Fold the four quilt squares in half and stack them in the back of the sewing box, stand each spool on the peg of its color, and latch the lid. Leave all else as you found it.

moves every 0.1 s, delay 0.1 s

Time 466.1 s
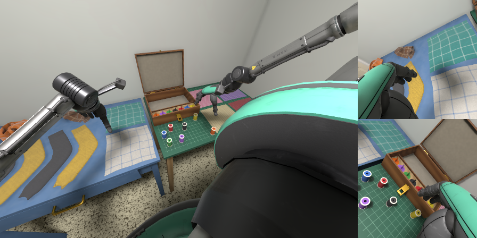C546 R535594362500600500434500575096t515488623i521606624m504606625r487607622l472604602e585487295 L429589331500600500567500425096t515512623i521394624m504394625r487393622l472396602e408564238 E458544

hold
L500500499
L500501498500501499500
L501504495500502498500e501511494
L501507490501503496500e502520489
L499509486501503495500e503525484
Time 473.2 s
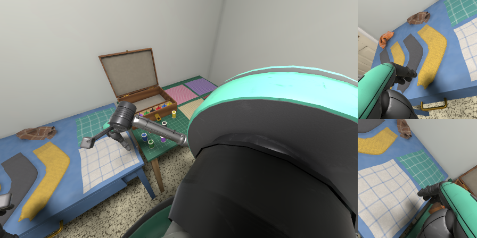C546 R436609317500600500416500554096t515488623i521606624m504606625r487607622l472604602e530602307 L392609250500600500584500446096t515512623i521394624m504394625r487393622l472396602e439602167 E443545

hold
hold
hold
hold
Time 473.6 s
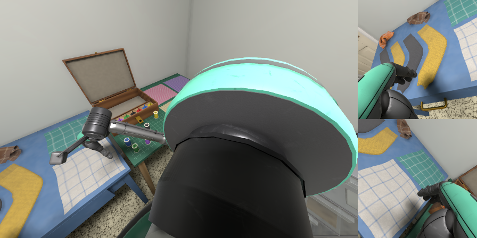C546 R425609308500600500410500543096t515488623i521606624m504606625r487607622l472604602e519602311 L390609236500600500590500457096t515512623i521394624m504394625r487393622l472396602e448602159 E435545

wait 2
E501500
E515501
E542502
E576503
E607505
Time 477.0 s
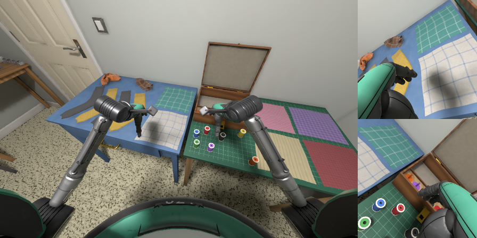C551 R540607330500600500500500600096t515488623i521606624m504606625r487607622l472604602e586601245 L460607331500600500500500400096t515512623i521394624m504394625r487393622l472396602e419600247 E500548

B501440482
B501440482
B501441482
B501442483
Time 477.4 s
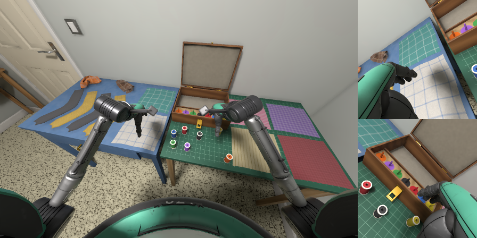C550 R540607330500600500500500600096t515488623i521606624m504606625r487607622l472604602e586601245 L460607331500600500500500400096t515512623i521394624m504394625r487393622l472396602e419600247 E500548

B501445484
B501448484
B501452485
B500456487
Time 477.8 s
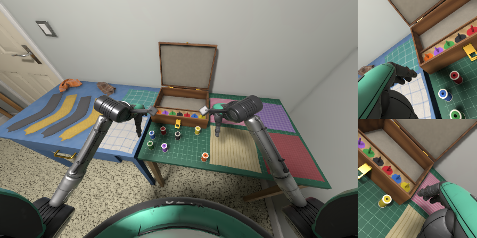C550 R540607330500600500500500600096t515488623i521606624m504606625r487607622l472604602e585601245 L460607331500600500500500400096t515512623i521394624m504394625r487393622l472396602e418600247 E500548

B500462489
B501467490
B501472491
B501478494
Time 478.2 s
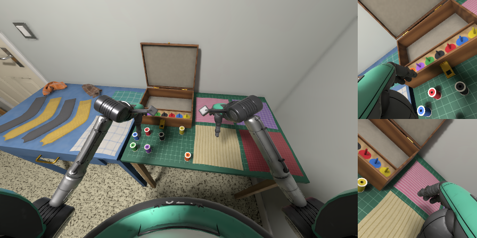C550 R540607330500600500500500600096t515488623i521606624m504606625r487607622l472604602e584601246 L460607331500600500500500400096t515512623i521394624m504394625r487393622l472396602e416600247 E500548

B501486496
B500492497
hold
hold
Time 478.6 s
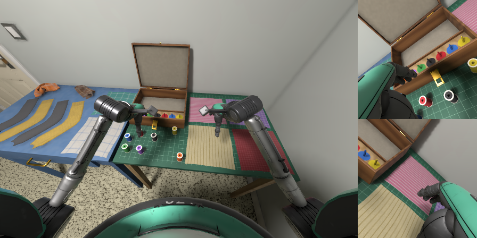C551 R540607330500600500500500600096t515488623i521606624m504606625r487607622l472604602e582601245 L460607331500600500500500400096t515512623i521394624m504394625r487393622l472396602e415600246 E500548

B500499500
L500500500 B500497499
B500496499
B500496499
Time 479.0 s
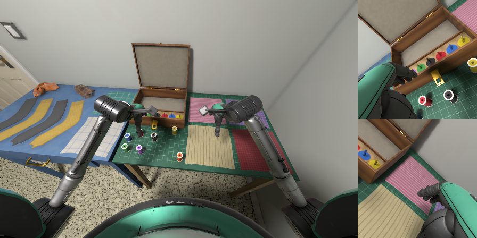C550 R540607330501600500500500600096t515488623i521606624m504606625r487607622l472604602e583601246 L460607331500600500500500400096t515512623i521394624m504394625r487393622l472396602e416600246 E500548

B500495499
B501494498
B501494498
B500493498
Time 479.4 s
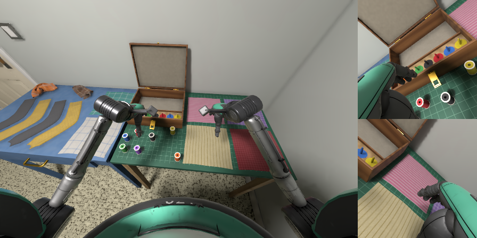C550 R540607330500600500500500600096t515488623i521606624m504606625r487607622l472604602e583601246 L460607331500600500500500400096t515512623i521394624m504394625r487393622l472396602e416600246 E500548

B500492498
B500491497
B500490497
B500490497
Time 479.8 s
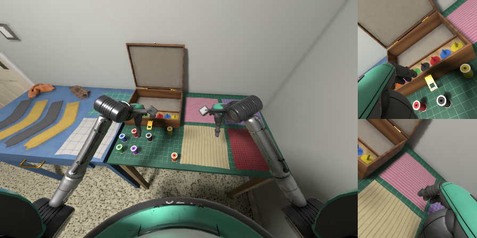C550 R540607330500600500500500600096t515488623i521606624m504606625r487607622l472604602e583601246 L460607331500600500500500400096t515512623i521394624m504394625r487393622l472396602e416600246 E500548

B501490497
B501490497
B500490497
B500489497
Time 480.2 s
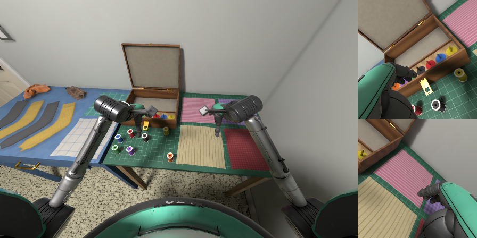C551 R540607330500600500500500600096t515488623i521606624m504606625r487607622l472604602e583601245 L460607330500600500500500400096t515512623i521394624m504394625r487393622l472396602e416600246 E500548

B500489497
B500489496
B500489496
B501490497
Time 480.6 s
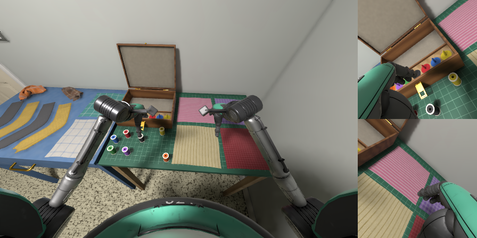C550 R540607330500600500500500600096t515488623i521606624m504606625r487607622l472604602e583601246 L460607331500600500500500400096t515512623i521394624m504394625r487393622l472396602e416600246 E500548

B501490497
B500490497
B500491497
B500492498
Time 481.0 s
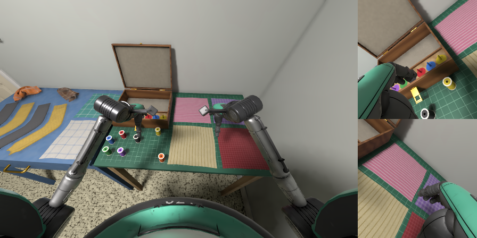C551 R540607330500600500500500600096t515488623i521606624m504606625r487607622l472604602e583601245 L460607330500600500500500400096t515512623i521394624m504394625r487393622l472396602e416600246 E500548

B500492498
B500492498
B500493498
B500494498
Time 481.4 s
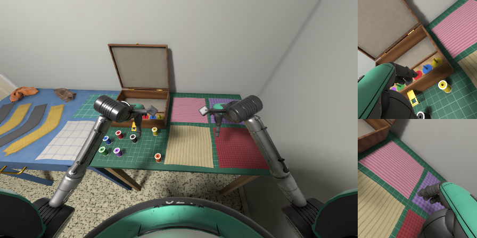C550 R540607330500600500500500600096t515488623i521606624m504606625r487607622l472604602e583601246 L460607331500600500500500400096t515512623i521394624m504394625r487393622l472396602e416600246 E500548

B501495498
B501495499
B500496499
hold
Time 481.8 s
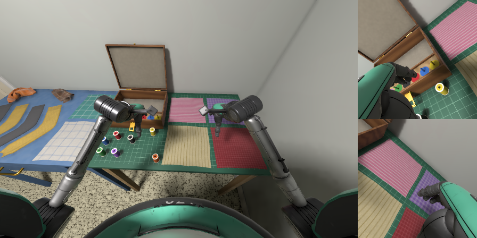C550 R540607330500600500500500600096t515488623i521606624m504606625r487607622l472604602e583601245 L460607331500600500500500400096t515512623i521394624m504394625r487393622l472396602e416600246 E500548

B500499499
hold
hold
hold
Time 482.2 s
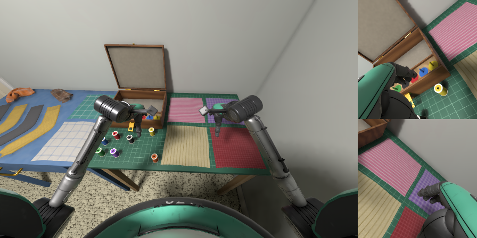C550 R540607330500600500500500600096t515488623i521606624m504606625r487607622l472604602e583601246 L460607331500600500500500400096t515512623i521394624m504394625r487393622l472396602e415600246 E500548

hold
hold
hold
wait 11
R499501500500499500500t500501501i500499501m500498500r500498500l500499501 L505501500500501500500t500499500i500501500m500502500r500502500l500501501
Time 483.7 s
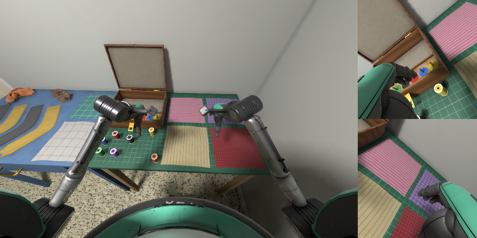C550 R540607330500600500500500600096t515488623i521606624m504606625r487607622l472604602e583601246 L460607331500600500500500400096t515512623i521394624m504394625r487393622l472396602e415600246 E500548

R498502500500497500500t500507501i500493501m500493500r500493500l500495503 L510502501500503500500t500493501i500507501m500507500r500507500l500505503
R498504500500495501500t500512501i500488501m500488500r500488500l500492504 L516504501500505499500t500488501i500512501m500512500r500512500l500508504
R498506499500494501500t500515501i500486501m500488500r500488500l500492504 L521506502500507499500t500485501i500514501m500512500r500512500l501508504
R497509499500493501500t500513500i500488500m500488500r500488500l501492504 L524509502500508499500t500487500i500512500m500512500r500512500l501508504
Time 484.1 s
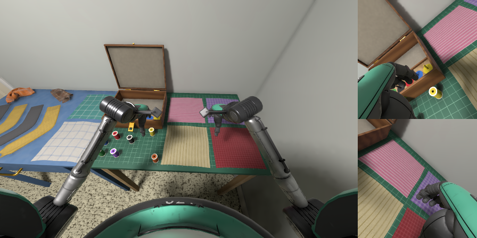C550 R539609330500600500494500600079t515500624i521593626m504595625r488595622l472597606e584601244 L466609331501600500492500400079t515500624i521407626m504405625r488405622l472403606e418601248 E500548

R496511500500492501500t500502500i500500499m500499500r500494500l501494503 L526511502500509499500t500499500i500501500m500501500r500506500l500506503
R496513500501492501500t500511500i500495500m500496500r500493500l501492502 L525513502501510499500t500489500i500505500m500504500r500507500l500508502
R496514500501492501500t500504500i500498500r500498500l500498501 L523514502501510499500t500496500i500502500r500502500l500505501
R496515499500491501500i500495500m500495500r500497500l500497500 L520515501500510499500i500504500m500505500r500503500
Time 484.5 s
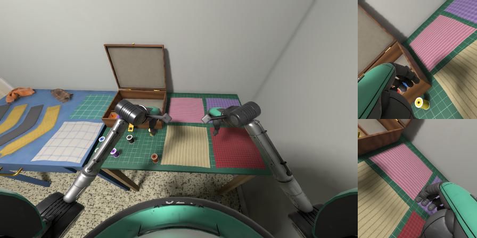C550 R537615330498600500481499598062t515510625i521587625m504589625r488586622l473588609e586600241 L477615332501600500478500402062t515490625i521414626m504411625r488414622l473415610e420602249 E500548

R496515499500491501500t500501500i500499500m500499500 L518515501500509498500t500499500m500501500l499498499
R497516500500492501500t500514499i500493500m500496500 L515516501500509498500t500486499i500507500m500503500
R498517500500493501500t500499500i500499500m500498500 L512518501500508499500t500501500i500501500r500501500l499495499
R498519500500496501500m500498500 L508519502501505500500t500504500l499497499
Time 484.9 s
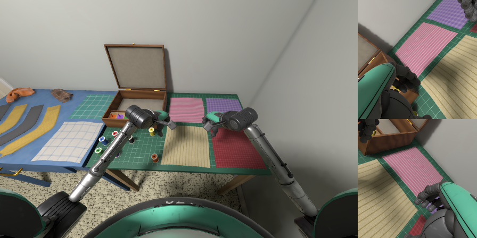C550 R536622330497600500469499595051t515517624i521582625m504585625r488585622l473586609e588600239 L484622332503600499465501406052t515483624i521418626m504415625r488415622l473416611e421602249 E500548

R497520500m500499500 L507520501
R497522500 L507522500500500499500l500501500
R498524500 L506524500l500497499
R498526499 L505526500
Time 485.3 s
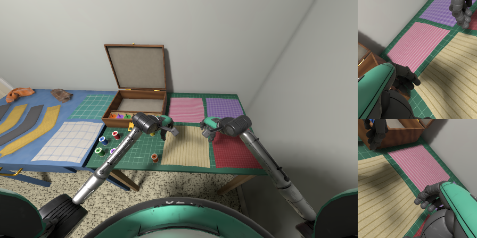C550 R535632330497600500468499595060t515509624i521584625m504584625r488585622l473586609e587600236 L487632333504600500464501407060t515491624i521416626m504415625r488415622l473418611e423603247 E500548

R498526499 L504526501
R499524500 L503525501
R499522500 L502522500
R499518500 L500517499
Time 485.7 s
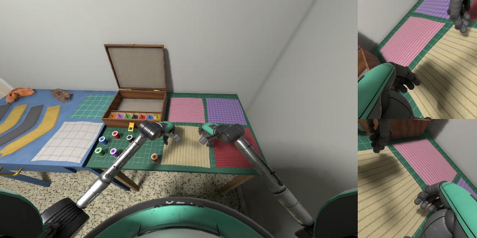C550 R534642330497600499468499595060t515509624i521584625m504584625r488585622l473586609e585601234 L489643333504600500464501407060t515491624i521416626m504415625r488415622l474416611e424604245 E500548

R499512500 L500512500
R500506500 L500506500
hold
hold
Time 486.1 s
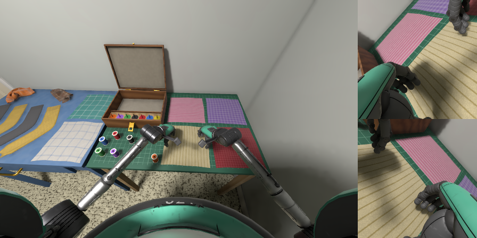C550 R534646330497600500468499595060t515509624i521584625m504584625r488585622l473586609e585602233 L489646333504600500464501407060t515491624i521416626m504415625r488415622l474416611e424604244 E500548

R500499500
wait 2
R500501500 L500501501500499500500
R500503500500502500500 L500503501500497500500
R499504500500504500500 L501505501500496500500
R500505500500504500500 L501505501500496501500
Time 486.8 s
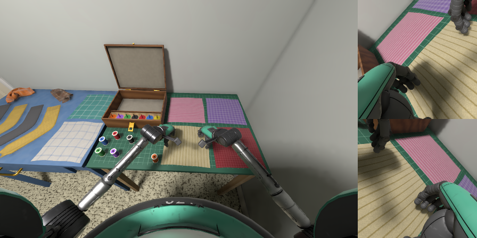C550 R534647330496600500470499595060t515509624i521584625m504584625r488585622l473586609e584602233 L489647333504600500466501406060t515491624i521416626m504415625r488415622l474416611e426605244 E500548

R500505500500504500500 L501505501500496500500
R500505500500504500500 L501505502500496500500
R500505500500504500500 L501506502500496500500
R500505500500503500500 L501505502500496500500
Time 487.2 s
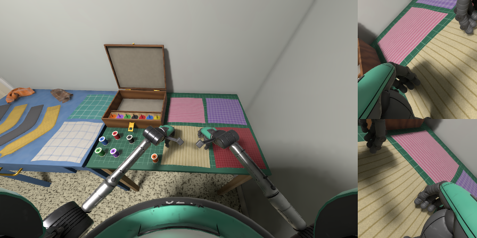C550 R534649330496600500475499597060t515509624i521584625m504584625r488585622l473586609e582603232 L489649334504600500471501404060t515491624i521416626m504415625r488415622l474416611e428605243 E500548

R499505500500503500500 L500505501500496500500
R499504500500503500500 L500504501500497501500
R500502500
hold
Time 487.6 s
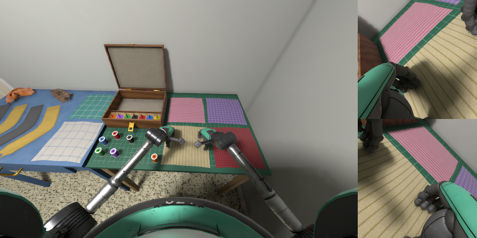C550 R533651330496600500480499598060t515509624i521584625m504584625r488585622l473586609e580604231 L490651335503600500477501403060t515491624i521416626m504416625r488415622l474416611e430606243 E500548

hold
hold
R500501500 L500501500
R500502500 L500502500
R500502500 L500503500
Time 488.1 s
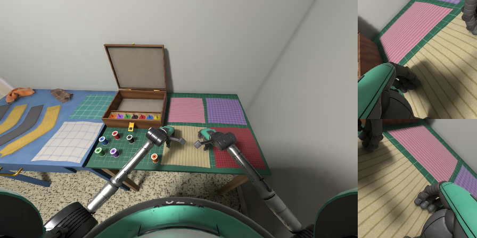C550 R534652330496600500480499598060t515509624i521584625m504584625r488585622l473586609e580604231 L490651335503600500477501403060t515491624i521416626m504416625r488415622l474416611e430606243 E500548

R500503500
R499504500 L500503499
R500504500
R500504500 L500504500
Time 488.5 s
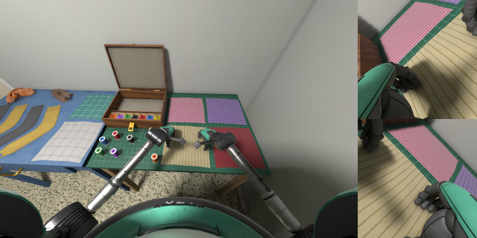C550 R534652331496600500480499598060t515509624i521584625m504584625r488585622l473586609e580604232 L490651335503600500477501403060t515491624i521416626m504416625r488415622l474416611e430606243 E500548

Rt500501500
Rm500501500
R500503500 Lm500499501
Lt500499500
L500503499
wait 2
Rt500503500i500498500m500499500r500498500l500498500 Lt500498500i500501500m500501501r500502500l499495499
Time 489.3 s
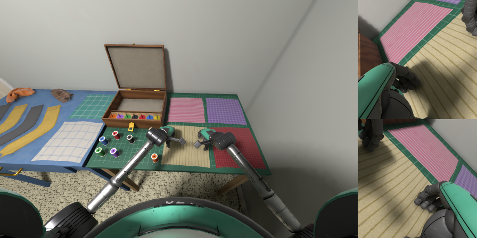C550 R534652331496600500480499598060t515509624i521584625m504584625r488585622l473586609e580604232 L490651335503600501477501403060t515491624i521416626m504416625r488415622l474416611e430606243 E500548

Rt500506500i500495500m500495500r500495500l500494500 Lt500495500i500504500m500505500r500505500l499498499
R500503500499500500500i500495500 L500504500l499499499
Ri500495500r500495500l500495500 Lt500495500i500505500m500505500r500505500l499500499
Rt500505500i500495500m500495500r500495500l500495500 Li500505500m500505500r500505500l499498499
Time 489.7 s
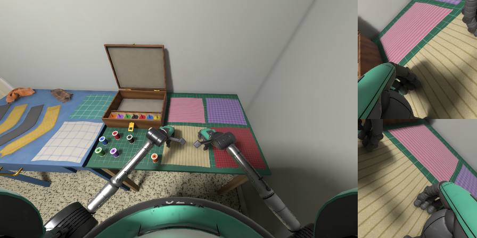C550 R534652331496600499480500598054t515512624i521579625m504582625r488580622l473580609e579604232 L490651335503600501477501403056t515490624i521420626m504417625r488420622l473417611e430606243 E500548

Rt500505500i500495500r500495500l500494500 Li500505500m500505500r500505500l499497498
Ri500495500r500495500l500495500 Lt500495500i500506500m500501500r500505500l499492498
Ri500495500m500495500r500495500l500495500 Li500506500r500505500
R500504499t500506500i500495500r500495500l500495500 Lt500495500i500506500r500505500
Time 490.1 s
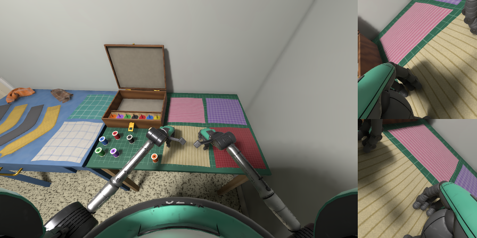C550 R534652331496600499480500598049t515512624i521572625m504581625r488574622l473573609e579604232 L490651335503600501477501403052t515488624i521427626m504417625r488427622l472412610e430606243 E500548

Ri500495500m500495500r500495500l500495500 Lt500495500i500506500m500501500r500505500
Ri500495500m501500500r500495500l500495500 L500503499t500494500i500507500r500505500
Rt501506500i500495500r500495500l500495500 Li500508499r500505500
R500503500t501502500i500495500r500495500l500495500 L500504499t500495500i500503499r500505500
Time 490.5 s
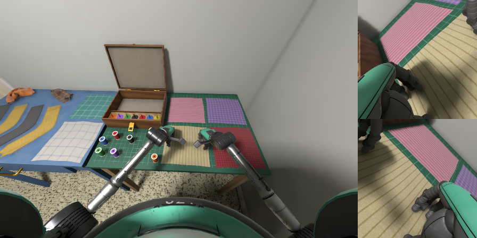C550 R534652330497600499480500598045t515513625i521566625m504581625r488567622l473567609e579604232 L490651335503600501477502403045t515483625i521429626m504418625r488433622l472410609e430606243 E500548

R500503500i500495500r500495500l500495500 Lt500495500r500505500
Ri500495500r500495500l500495500 Lr500505500
Ri500495500m499500500r500495500l500495500 L499504499t500495500r500505500
Ri500495500r500495500l500495500 Lt500495500m501500500r500505500
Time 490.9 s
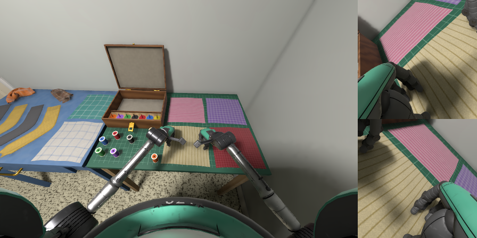C550 R534652331497600499481500598043t515513625i521561626m504581625r488561622l472561609e579604232 L490651335503600500477501403042t515482625i521431625m503417625r488439622l472410609e430606243 E500548

Ri500494500r500495500l500495500 Lt500494500r500505500
Ri500493500r500495500l500495500 Lr500505500
Rt500507499i500496498m500499500r500502500l500501500 Lt500493499r500505500
R500504498t501522496i499488495m501494499r500506500l500509500 Lt500493499r500505500
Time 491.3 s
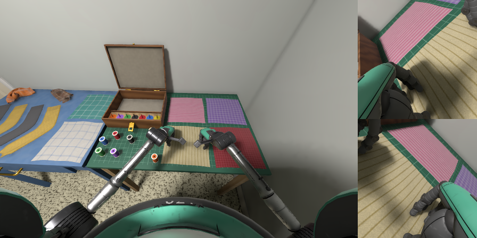C550 R534652331496600500481499598039t515516624i521558627m504581625r488556622l472555609e579604232 L490651335503600500477501403042t515480625i521431625m504416625r488445622l472410609e430606243 E500548

Rt503535491i499481492m501490499r500506500l500508500 L500503501t500494499i500502500m500501500r499497500
Rt500501501i500502501m500497501r500495500l500495500 Lt502480495i500509498m500505499r500482500
R500503500t499487503m500500501r500494500l500495500 Lt503468489i499516495m500509498l501501500
Rt500504500i500499500m500497500r500500499l501501500 Lt504465486i499518494m500512499r500489500
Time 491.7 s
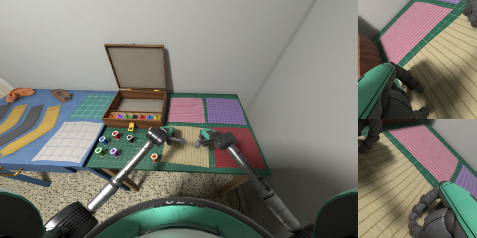C550 R534652331496600500480499598017t516532623i521551624m504576625r488558622l472559609e579604232 L490651335503600500477501403025t516468622i521437624m504418625r487436622l472410609e430606243 E500548

Rt499499501i500501501m500500501r500499500l500502500 Lt502478490i500514495m500511499r500499500l500502501
Rt499503501i500497501m500496501r500495500l500495500 L499502499t501488495i500511496m500508499r500503500l500502501
Rt499501502i500498501r500495500l500495500 L499503499t502489496i499514496m500507499r500505500
Rt500503501i500496499r500494500l501494500 Lt498520509i500494503m500498502r500502500l500499500
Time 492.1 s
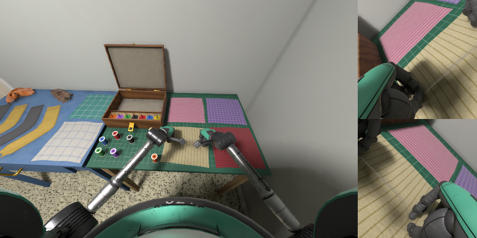C550 R533652331496600500480499598016t515532624i521551626m504575625r488553622l472555609e579604232 L490652335503600500477501403000t516448616i521443623m504429623r488433622l472412610e430606243 E500548

R500500500500500500500t500504500i500496499m499500500r500495500l501494500 L500500500500500500500t499515508i500499502m500501502r500506500l500502499
Rt500506499r500495500 Lt499512506i501501501m500502501r500506500l500502499
R500501501t500506500m500501500 Lt500501502m500503501r500506500l500501499
Lt500499501i500503501m500504501r500506500l500498499
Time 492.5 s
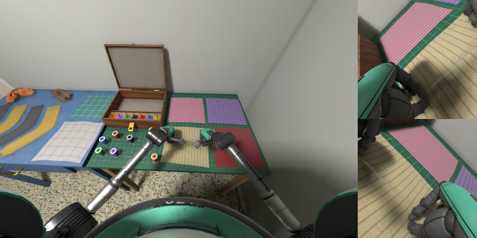C550 R533652331496600500480499598011t515535625i521548625m504575625r488548622l473550609e579604232 L490651335503600501477501403009t515461624i521444625m504431625r488440622l473417611e430606243 E500548

Rt500507500 Lt500498500i500504500m500504500r500506500l499497498
Rt500509499 Lt500496500i500505500m500505500r500506499l499493498
Rt500510497i500498499m500498499r500506500l499503500 Li500506500m500506500r500506499l499492498
Rt502524491i499490496m500493498r500508500l500508500 Lt500496500i500505500m500505500r500506500
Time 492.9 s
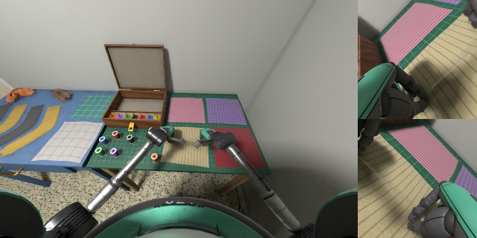C550 R533652331496600500480499598008t515538626i521549625m504575625r488548622l473550609e579604232 L490651335503600501477501403003t515460625i521448626m504435626r488447621l472414610e430606243 E500548

Rt504534482i498482491m500490497 Lt500494500i500505499m500506500
Rt505537479i497479489m500490497 Lm500506499r500504500
Rt507532482i496478489r500501500l500501500 Lt500493499i500504499m500506500
Rt508520488 Lm500505500
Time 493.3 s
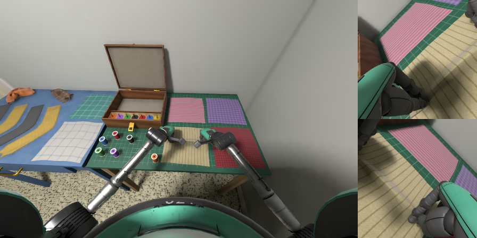C550 R533652331496600500480499598000t510560616i520542622m504566623r488554621l473557609e579604232 L490651335503600501477501403000t515459626i522450626m504442625r488452622l472410609e430606243 E500548

Rt508515491i498486492 Lm500505500r500501500
Rm500496499r500499500l500499500 Lm500506500
R500501500 Lm500506500
R500502501 Lm500506500
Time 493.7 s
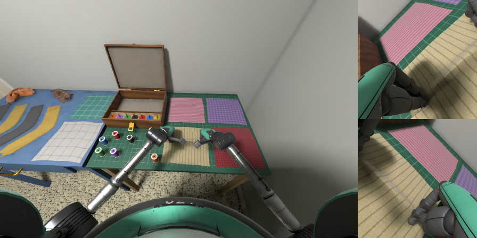C550 R533652331496600500480499598000t510560616i520541622m504567623r488554621l473556609e579604232 L490651335503600500477501403000t515459626i522449626m504448626r488453622l472410609e430606243 E500548

R500500501t505485509i501506503m500500502r500497500l500496500 L500500500t501490497m500502499
Rt505486509m500498502r500496500l500495500 Lt502475491i498512495m500505497l501500500
Rt505488507r500496500l500494500 Lt504463482i497520491m500508494l501501500
Rt505494503m500496501r500496500 Lt506459477i496523488m501510494
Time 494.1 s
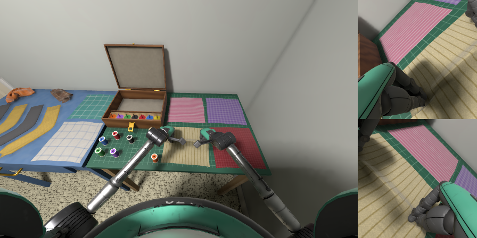C550 R533652331496600500480499598000t510551623i521546624m504566625r488550621l472551610e579604232 L490651335503600500477501403000t514453624i522448626m503450625r488453622l472411609e430606243 E500548

Rm500495500 Lt506462478l500501500
Rm501495500 Lt507464480l500502501
Ri500502501m501494500r500499500 Li496523489
Rm500494500 Lt506466480i496523489
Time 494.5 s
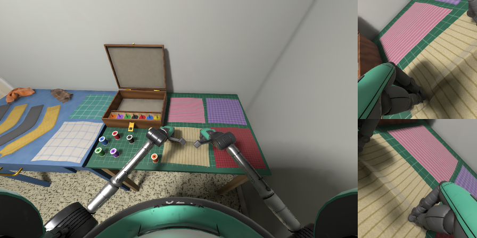C550 R534652331496600500480499598000t510551623i521547624m504562626r488547621l472549609e579604232 L490651335503600500477501403000t514449623i523448626m506449625r488453622l472412610e430606243 E500548

Rm500493499 Lt506466480l500499500
Rt505502500i499497499m500497498
Rt507516494i498490496m501493497
Rt509529485i497483492m501490495
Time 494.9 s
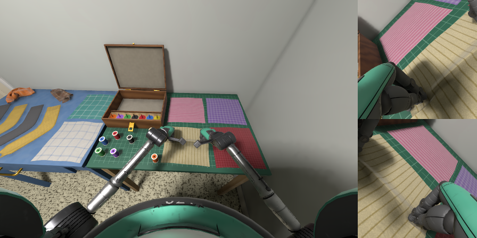C550 R534652331496600500480499598000t510551623i521547624m504560626r488547621l472549609e579604232 L490651335503600500477501403000t514449623i523448626m506449625r488453622l472412610e430606243 E500548

Rt510533481i498480490m501489495
hold
hold
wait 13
R500498500 L500497501
